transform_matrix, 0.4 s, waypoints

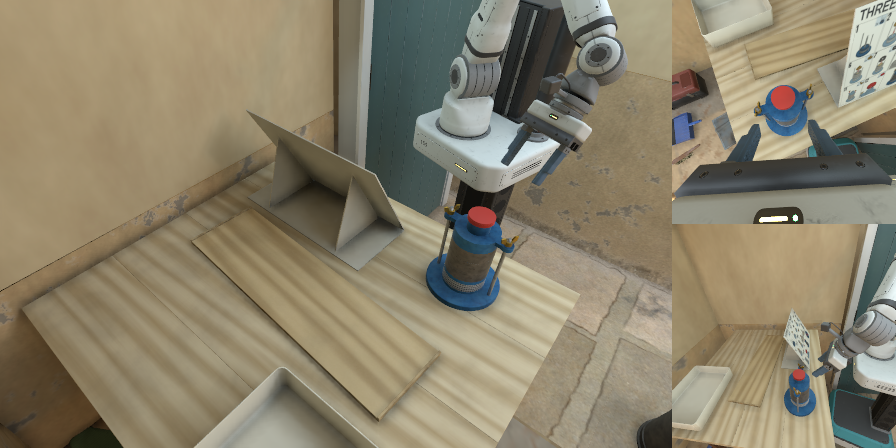R 335 382 295, 54 -3 -84, -6 -100 0, 68. Base. Camera 1021 757 778, -41 -62 -67, -84 55 0
matrix: 0.837 -0.061 0.543 0.335 -0.054 -0.998 -0.029 0.382 0.544 -0.005 -0.839 0.295; gripper: 0.068
base: 0.000 0.000 0.000

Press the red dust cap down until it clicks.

done
